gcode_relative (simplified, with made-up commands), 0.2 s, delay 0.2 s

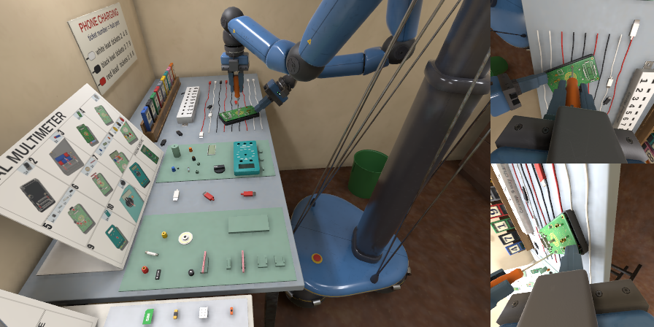R 450 -113 31, 67 34 -66, -59 -30 -75, 0. L 511 -49 140, 0 0 -100, 96 27 1, 23. Base. Camera 153 751 509, 30 -70 -65, -93 -36 -4

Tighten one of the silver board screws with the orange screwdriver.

T1 G91 G1 X0.0 Y0.0 Z0.0 A0.0 B0.0 C0.0 S0.5
T2 G91 G1 X0.4 Y0.1 Z-3.6 A-0.1 B0.1 C-1.0 S0.0
